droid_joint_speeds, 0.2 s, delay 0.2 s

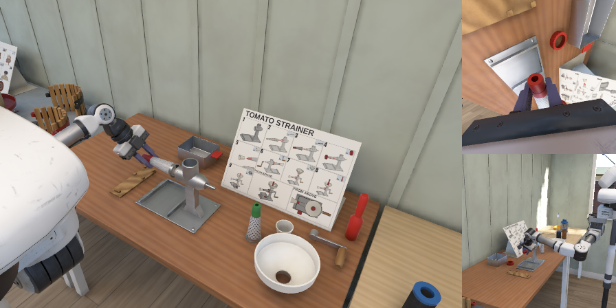R joints -86 74 78 98 80 76 -92, 733 228 145, 37 -46 -81, 91 0 42, 27. Torso joints 661. Base. Camera 78 -456 814, 71 41 -57, 52 -85 4

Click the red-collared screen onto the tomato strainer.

[0.00, 0.00, 0.02, 0.07, 0.02, -0.03, -0.07, 1.00, 0.000, 0.000, 0.000, 0.00]
